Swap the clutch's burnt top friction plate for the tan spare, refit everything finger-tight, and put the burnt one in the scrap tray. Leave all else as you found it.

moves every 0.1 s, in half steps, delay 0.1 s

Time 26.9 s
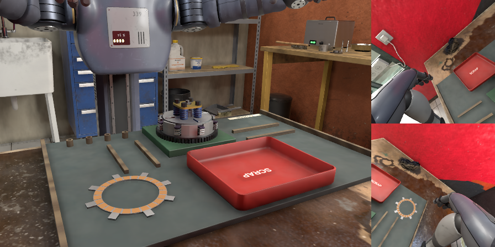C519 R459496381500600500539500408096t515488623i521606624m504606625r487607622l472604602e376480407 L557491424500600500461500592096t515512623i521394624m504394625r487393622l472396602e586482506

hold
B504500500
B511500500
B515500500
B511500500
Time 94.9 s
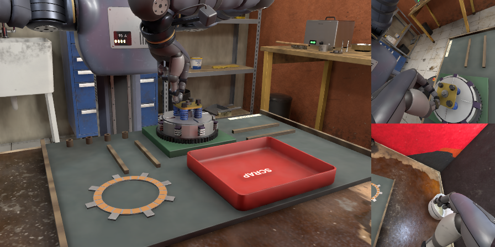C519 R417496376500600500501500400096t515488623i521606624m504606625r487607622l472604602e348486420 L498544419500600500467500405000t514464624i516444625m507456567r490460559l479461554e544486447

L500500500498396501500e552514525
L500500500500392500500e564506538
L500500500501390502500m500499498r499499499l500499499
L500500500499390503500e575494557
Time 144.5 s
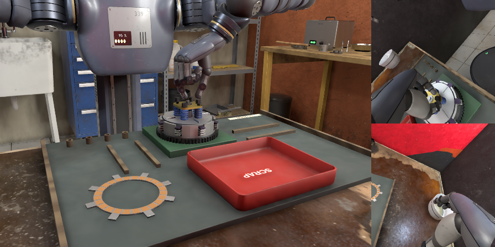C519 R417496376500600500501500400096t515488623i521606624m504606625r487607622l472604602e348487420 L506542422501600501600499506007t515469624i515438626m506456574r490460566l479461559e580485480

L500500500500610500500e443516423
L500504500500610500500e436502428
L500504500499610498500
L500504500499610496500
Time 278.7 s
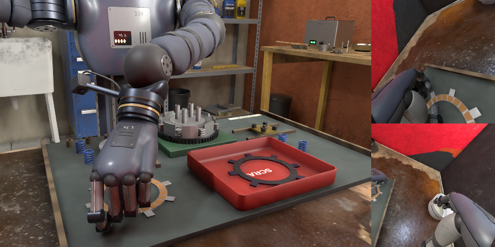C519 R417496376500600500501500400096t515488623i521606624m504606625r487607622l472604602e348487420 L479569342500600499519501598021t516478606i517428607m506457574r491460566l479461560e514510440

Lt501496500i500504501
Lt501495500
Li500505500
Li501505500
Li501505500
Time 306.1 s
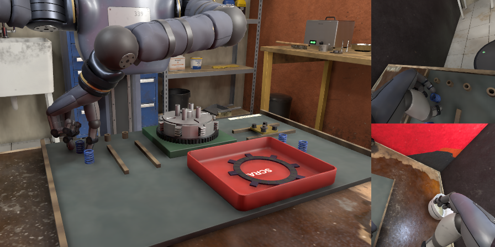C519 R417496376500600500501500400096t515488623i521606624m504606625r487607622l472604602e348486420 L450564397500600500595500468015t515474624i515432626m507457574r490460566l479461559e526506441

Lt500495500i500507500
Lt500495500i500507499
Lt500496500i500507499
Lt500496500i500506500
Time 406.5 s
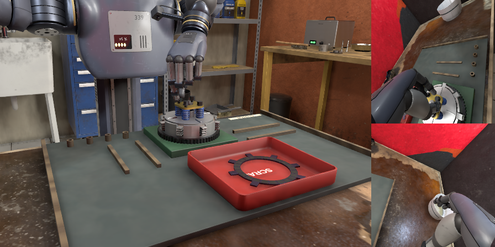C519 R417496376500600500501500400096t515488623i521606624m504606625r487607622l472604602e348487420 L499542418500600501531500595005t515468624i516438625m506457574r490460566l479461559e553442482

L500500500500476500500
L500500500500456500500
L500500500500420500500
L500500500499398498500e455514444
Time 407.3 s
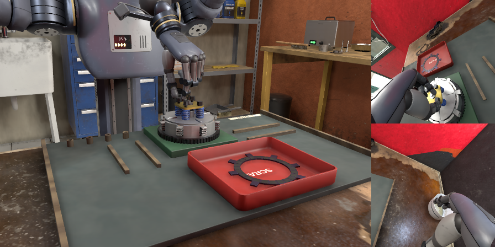C519 R417496376500600500501500400096t515488623i521606624m504606625r487607622l472604602e348487420 L499542418499600500426500567005t515468624i516438625m506457574r490460566l479461559e545451465

L497504503502390499500t500501500
L499506503500392500500i500504500
L502506499500392500500
L502504499500420500500e489532476
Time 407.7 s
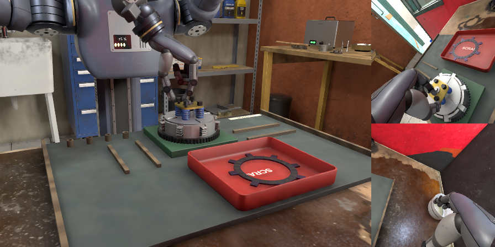C519 R416496376500600500501500400096t515488623i521606624m504606625r487607622l472604602e348487420 L499543419500600499400500490005t515469624i516440625m506457574r490460566l479461559e534457455

L500502500500466500500i500504500
Li500504500
L501498502500500500500t500499500i500501500
L500500500t501495499i501505498m500500499r500500499l500500499
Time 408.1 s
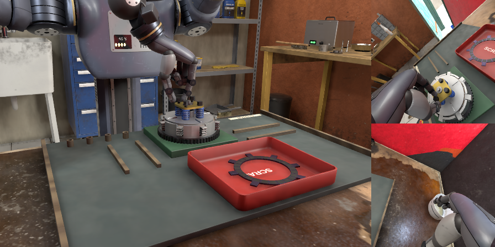C519 R417496376500600500501500400096t515488623i521606624m504606625r487607622l472604602e348487420 L499543419500600500406500465004t515469624i516443626m506457574r490460566l479461559e532461452

Lt501490497i501509496m501500497r500500497l500500497
Lt501487496i502512495l501500497
L498500501500504500500m500500497r500500497
L500498500500538500500t501489497i502512495m500500497r500500497l501499498
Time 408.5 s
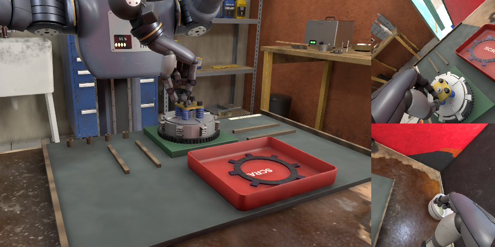C519 R417496376500600500501500400096t515488623i521606624m504606625r487607622l472604602e348487420 L499543419500600500406500465000t515465623i516445625m507457572r490460563l479461557e532461452

L499498498501582502500m500500497l500500498
L500498500501604502500m500500497r500500497l500500498
L500500500500608500500m500500497r500500497l500500498e545476534
L500500500498608501500
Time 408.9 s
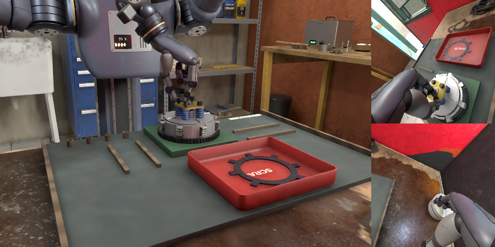C519 R417496376500600500501500400096t515488623i521606624m504606625r487607622l472604602e348487420 L499543418499600501403499526000t515465623i516445625m506457568r490460560l479460554e537459456

L500498500500608500500m500500497r500499498l500499498
L500498500500608500500e582502552
L500500500500608500500m500500497r499499498l500499498
L501500502500608500500e589520567
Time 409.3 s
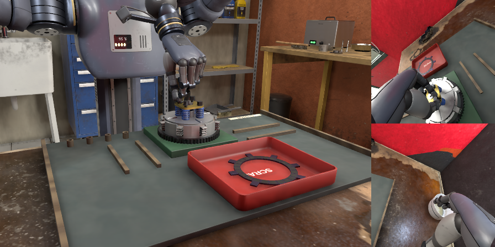C519 R417496376500600500501500400096t515488623i521606624m504606625r487607622l472604602e348487420 L499543418500600501454499589000t515465624i516445625m507456565r491459558l479459552e552457465

L501500502500606500500
L501498502498594501500m500499499r500498499l500499499e563520558
L503500501501576502500e533500541
L503500501501566502500
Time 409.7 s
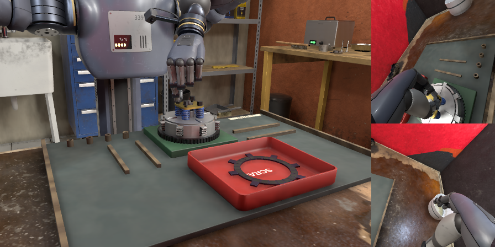C519 R417496376500600500501500400096t515488623i521606624m504606625r487607622l472604602e348487420 L499543418501600500527500596000t516464623i516444625m507456563r490458556l478458551e568461478

L502500499501560502500
L502500499501558502500e525530510
L502500499500556500500e537568501
L501500497500556500500e540594493
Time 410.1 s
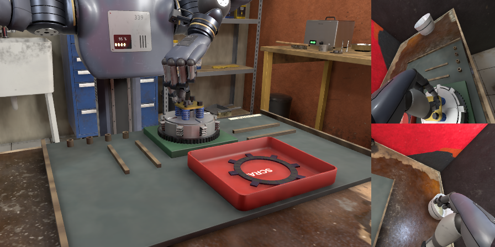C519 R416496376500600500501500400096t515488623i521606624m504606625r487607622l472604602e348487420 L499543419501600500568500574000t515464623i516444625m507455563r490457556l478458550e573463482

L502498499503564501500e532610483
L502498499503576501500e517618472
L502500499500584500500e499602464
L502500499500594500500
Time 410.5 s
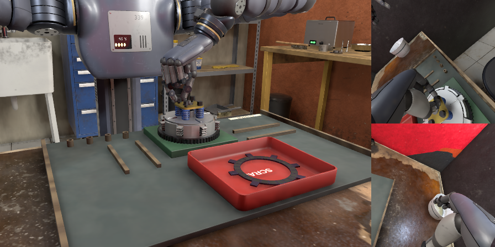C519 R417496376500600500501500400096t515488623i521606624m504606625r487607622l472604602e348487420 L499543419500600500595500530000t516464623i516444625m507455563r490457556l478458550e579486479

L502500499500606500500
L502500499500610500500e443524428
L502500499502610499500
L502500499501610497500e423500427
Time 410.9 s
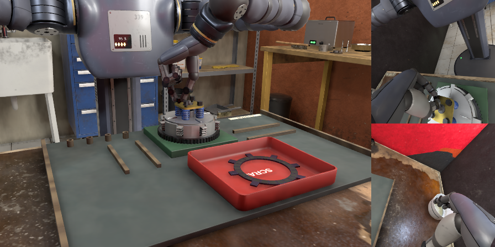C519 R417496376500600500501500400096t515488623i521606624m504606625r487607622l472604602e348487420 L499543419499600499589500454000t516464623i516444625m507455563r490457556l478458550e571498466

L501500497501610497500
L499498498501610497500e421472444
L499498498499610498500e423434456
L499498498499610496500e424410469
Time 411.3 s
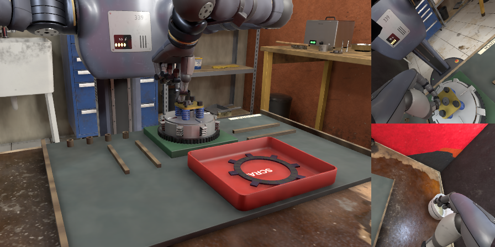C519 R417496376500600500501500400096t515488623i521606624m504606625r487607622l472604602e348487420 L499543419499600500525500403000t516464623i516444625m507455563r490457556l478458550e555496453

L502498499499594496500t500493498i502510497e439428480
L502496499501518497500t500498499i501504499
L499496498499436498500t500501500i500499500e525494514
L502496499499398498500t500502500i499498500
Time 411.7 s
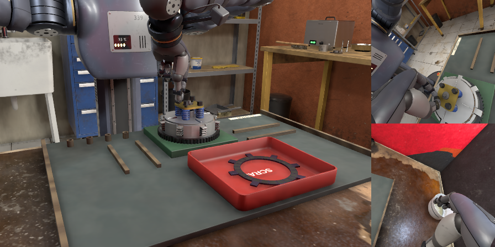C519 R416496376500600500501500400096t515488623i521606624m504606625r487607622l472604602e348487420 L499543419499600500490500400000t516465623i517443625m507455563r490457556l478458550e545484449

L500494500499392498500t500501500e562496539
L498496501500392500500e567490547
L499496498500390500500
L502498499500390500500t500499500i500501499e570484565
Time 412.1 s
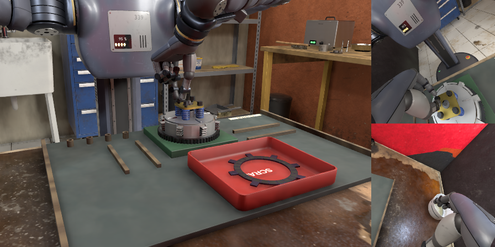C519 R416496376500600500501500400096t515488623i521606624m504606625r487607622l472604602e348487420 L499542419501600500567499425003t516466623i516441625m507455563r490457556l478458550e558483456

L503498501498392501500e564472572
L501498502498392501500e554462576
L500500500498392501500e538448571
L500502500498398501500e513428562
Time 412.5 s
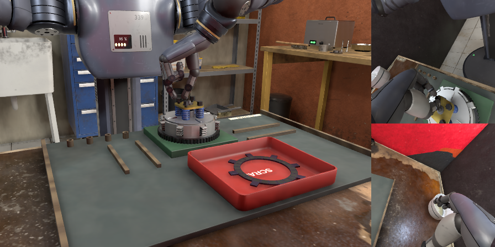C519 R417496376500600500501500400096t515488623i521606624m504606625r487607622l472604602e348487420 L499542418501600501600499499001t516465623i516442625m507455563r490457556l478458550e571477471

L500500500498404501500
L500500500498428501500t500501500i500498500m500500502r500501501l500501501e464406529
L498498501500460500500r500501502
L500500500500478500500t500502501i500497501m500501505r500503503
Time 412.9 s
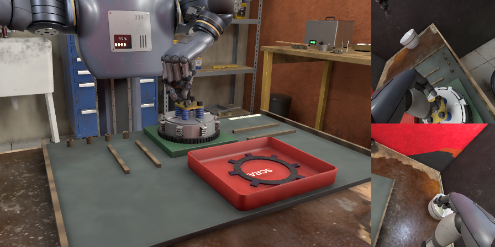C519 R416496376500600500501500400096t515488623i521606624m504606625r487607622l472604602e348487420 L499542418500600500582500557002t516465623i516441624m507455564r490458556l478459551e569459481

L502500499500484500500t499502501m500500504r500501506l501502505
L501500502500484500500m500501507r500501504l501501504
L501500502500482500500r500500503
L498500501500482500500m499500505r500500502l501501503
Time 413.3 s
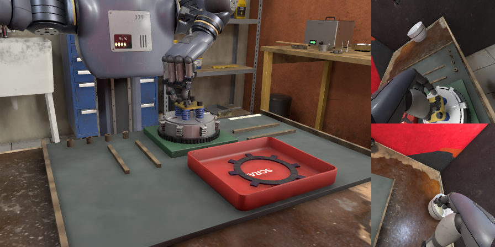C519 R417496376500600500501500400096t515488623i521606624m504606625r487607622l472604602e348487420 L499542418500600500573500568005t515468624i516439625m507456570r490460562l478460555e563451482

L499500498499484498500i499500500r500500502
L502500499499484498500r500500502l501501503
L500498500500482500500m500500501r500500502l500500502
L500498500500482500500r500500502e460472502
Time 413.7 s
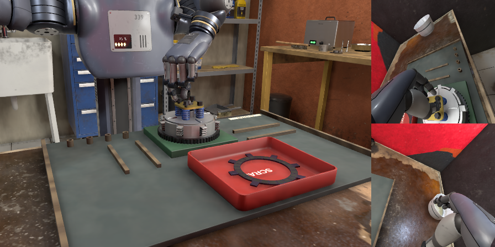C519 R417496376500600500501500400096t515488623i521606624m504606625r487607622l472604602e348487420 L499542418500600500564500577005t515468624i515438625m506456574r490460564l479462558e554442483

L501500502500484500500e477486502
L501502502500482500500l500500501e485490501
L500500500500480500500
L498500501500478500500e506504500
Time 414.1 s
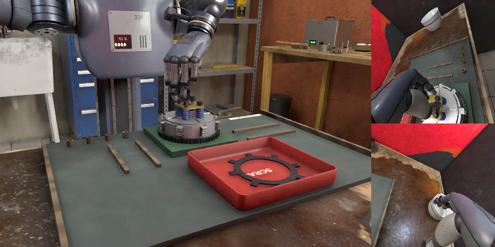C519 R417496376500600500501500400096t515488623i521606624m504606625r487607622l472604602e348487420 L499542418500600500553500585005t515468624i515438626m506456574r490460566l479461559e548438483

L500498500500476500500
L501498497500476500500
L502500499500476500500
L500500500500476500500
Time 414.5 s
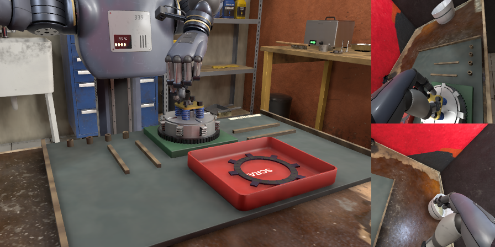C519 R417496376500600500501500400096t515488623i521606624m504606625r487607622l472604602e348487420 L499542418500600501537499593005t515468624i515438626m506456574r490460566l479461560e551440483

L500500500500476500500
L500500500500476500500
L500500500498474501500
L500500500500444500500
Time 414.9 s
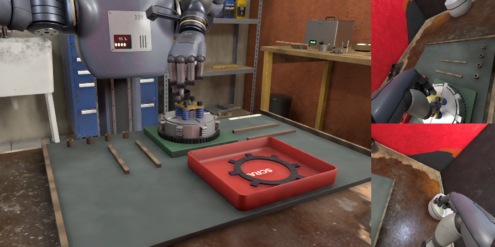C519 R416496376500600500501500400096t515488623i521606624m504606625r487607622l472604602e348487420 L499542418500600500521500598005t515468624i515439626m506456574r490460566l479461560e553442481

L500500500500410500500
L498500501500394500500e458522439
L499500498500392500500e479558422
L503504501502392499500e478568421
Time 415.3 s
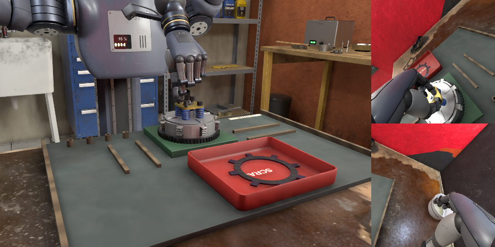C519 R416496376500600500501500400096t515488623i521606624m504606625r487607622l472604602e348487420 L499542418499600500454500589005t515468624i515439626m506456574r490460566l479461560e547445473

L503506503502390499500
L499504503502390499500
L496504501502390499500i500502500
L498506501500392500500i500504500
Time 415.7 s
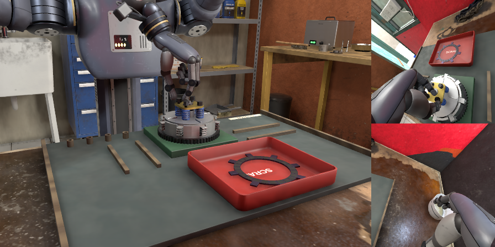C519 R416496376500600500501500400096t515488623i521606624m504606625r487607622l472604602e348487420 L499542418500600500403500525005t515468625i515439625m506456574r490460566l479461560e538455459

L503504501500396500500
L503502501500434500500t500499500i500501500
L500502500500476500500t501495499i501503499m500500499l500499499e501514491
Lt501489497i501508497m500500497r500500497l500499498
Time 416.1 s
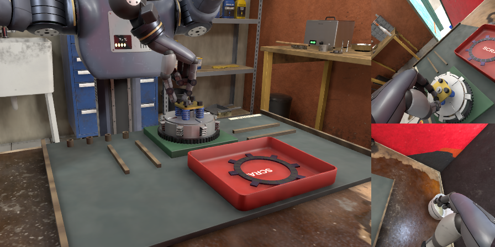C519 R417496376500600500501500400096t515488623i521606624m504606625r487607622l472604602e348487420 L500543418500600500406500465003t515467624i516443625m506456574r490460566l479461560e532460453

L500500500t501485495i502513495l501500497
L500500500500506500500m500500497r500500497l501499497
L500500500500542500500m500500497r500500497
L502498499500586500500m500500497r500500497l501500498
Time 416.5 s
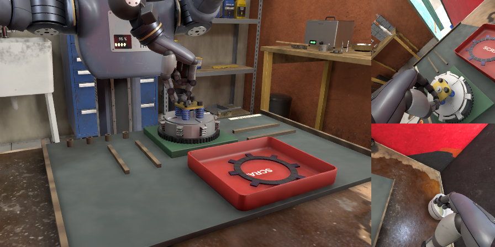C519 R416496376500600500501500400096t515488623i521606624m504606625r487607622l472604602e348487420 L499543418500600500405500470000t515464624i516444625m506456571r490460563l479460556e532461452

L502498499500606500500m500500497l500500498
L500500500500608500500m500500497r500500497l500500498e548478535
L500500500500608500500
L500498500500608500500m500500497r500499497l500499498e573490547
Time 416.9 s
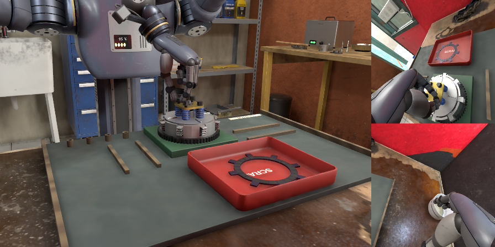C519 R416496376500600500501500400096t515488623i521606624m504606625r487607622l472604602e348487420 L499543418500600500412500547000t515464624i516444625m506456567r490460559l479460554e540457458

L502498499500608500500
L502500499500608500500e590512562
L500500500500608500500m500500497r499499499l500499498
L500500500501606502500e583526567
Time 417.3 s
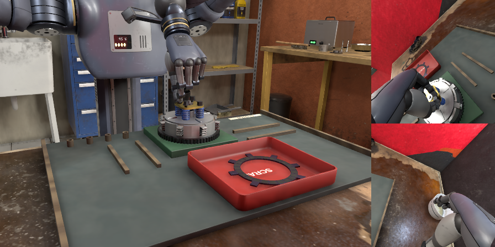C519 R416496376500600500501500400096t515488623i521606624m504606625r487607622l472604602e348487420 L499543418500600501465499594000t515464624i516444625m506456565r490459557l479459552e557458469

L503500501499592503500
L503500501499574503500m500499499r500498499e530500540
L502500499501566502500
L502500499502562499500
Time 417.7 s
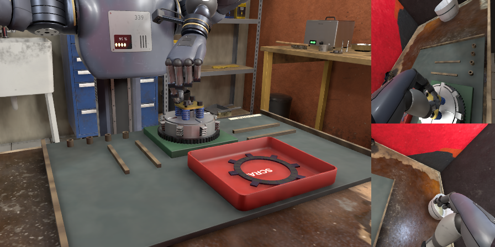C519 R417496376500600500501500400096t515488623i521606624m504606625r487607622l472604602e348487420 L499543419501600500540500592000t515464623i516444625m506455563r490458556l478458551e570461480

L501500497500558500500e526536507
L501500497501556502500e540576500
L502498499501556502500e543598494
L501500497501566502500e532612483
